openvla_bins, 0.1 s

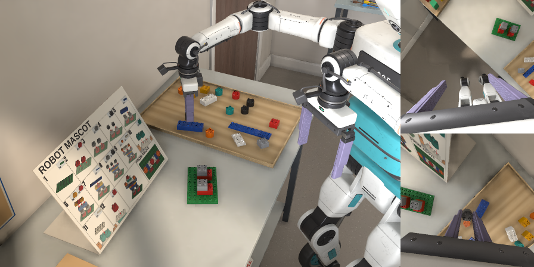R -38 -64 1498, 0 78 63, -13 -62 77, 30. L 299 56 1085, 0 78 63, -42 -57 71, 128. Base. Camera 1001, 0 -78 -63

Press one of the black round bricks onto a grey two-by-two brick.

132 139 113 129 129 131 0 128 128 128 128 128 128 255 128 128 128
